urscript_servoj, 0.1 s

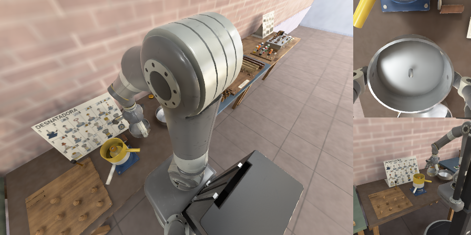R joints -27 -1 -22 132 -16 55 -6, 423 31 200, 3 0 -100, 100 -4 3, 112, tips 0 -71 176, 30 98 176, 0 65 178, -30 98 176. Torso joints 699. Base. Camera -4 108 792, 45 -39 -80, -65 -76 0
servoj([-0.4709, -0.0164, -0.3782, 2.3024, -0.2715, 0.9630, -0.1082])
rq_move(67)
set_thumb([0.000, -0.071, 0.176])
set_index([0.030, 0.098, 0.176])
set_middle([0.000, 0.065, 0.178])
set_ring([-0.030, 0.098, 0.176])
set_torso([0.699])
set_base([0.000, 0.000, 0.0000])

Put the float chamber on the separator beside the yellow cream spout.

servoj([-0.5261, -0.0542, -0.3151, 2.2457, -0.3194, 1.0893, -0.1897])
rq_move(93)
set_thumb([0.000, -0.055, 0.177])
set_middle([0.000, 0.040, 0.178])
set_base([0.000, 0.000, 0.0001])
